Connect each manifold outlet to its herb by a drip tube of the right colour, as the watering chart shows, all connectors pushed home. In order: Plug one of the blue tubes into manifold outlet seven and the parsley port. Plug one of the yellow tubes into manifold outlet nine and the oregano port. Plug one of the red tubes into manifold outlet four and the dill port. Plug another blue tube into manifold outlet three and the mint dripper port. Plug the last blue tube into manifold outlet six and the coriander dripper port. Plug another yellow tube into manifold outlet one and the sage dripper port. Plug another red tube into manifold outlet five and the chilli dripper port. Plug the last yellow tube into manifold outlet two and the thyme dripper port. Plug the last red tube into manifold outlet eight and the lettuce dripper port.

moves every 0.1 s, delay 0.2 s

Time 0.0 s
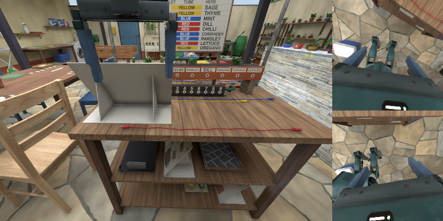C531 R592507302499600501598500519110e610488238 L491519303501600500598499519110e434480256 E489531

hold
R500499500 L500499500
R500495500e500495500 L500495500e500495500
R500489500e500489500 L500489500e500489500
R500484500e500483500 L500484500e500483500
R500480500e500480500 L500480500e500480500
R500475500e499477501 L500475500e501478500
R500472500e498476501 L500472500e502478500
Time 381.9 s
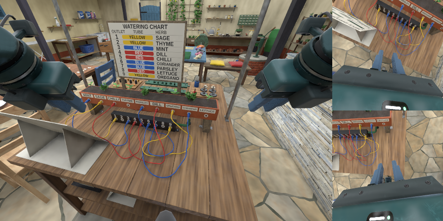C536 R560546311500587550600500500025e628519260 L450546311501586551600500499025e381517260 E500535

B489458514
B490457514
B489457513
B489457513
B489457513
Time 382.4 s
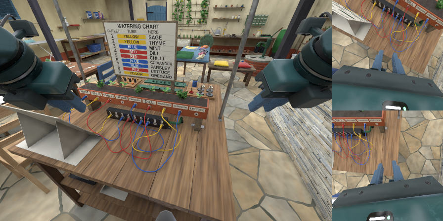C536 R560546311500587550600500500025e628519260 L450546311501586551600500499025e381517260 E500535

B490457514
B489458514
B489458514
B489458513
B490459513
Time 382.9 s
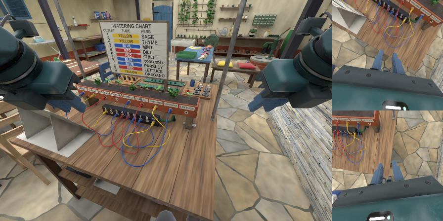C536 R560546311500587550600500500025e628519260 L450546311501586551600500499025e381517260 E500535

B490460512
B490460512
B490460512
B490461513
B491463512
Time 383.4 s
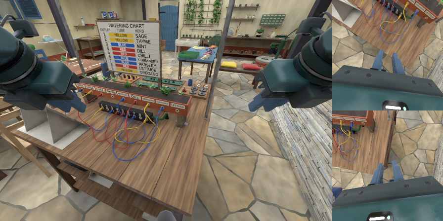C536 R560546311500587550600500500025e628519260 L450546311501586551600500499025e381517260 E500535

B491464511
B491465511
B491466511
B492467511
B492469510
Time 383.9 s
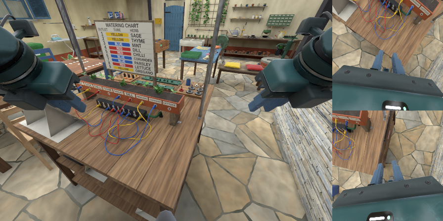C536 R560546311500587550600500500025e628519260 L450546311501586551600500499025e381517260 E500535

B492470509
B493471509
B493473509
B494475508
B494476507
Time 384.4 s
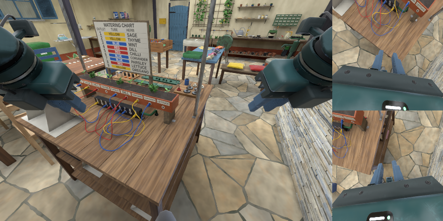C536 R560546311500587550600500500025e628519260 L450546311501586551600500499025e381517260 E500535

L499500500 B494477507
B494479507
B495482506
B496483505
B496485505
